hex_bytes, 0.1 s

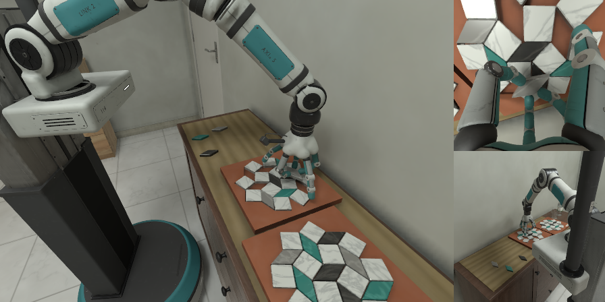R 180 452 517, -3 100 1, 85 2 53, 29, tips 0 -23 133, 98 -32 140, 13 18 133, -13 18 133, -97 -32 141. Base. Camera 1315, -4 57 82, 100 6 0

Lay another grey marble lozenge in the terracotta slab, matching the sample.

7638158258027FE8BBE89800800800800800800800800800800800800800800800800800800
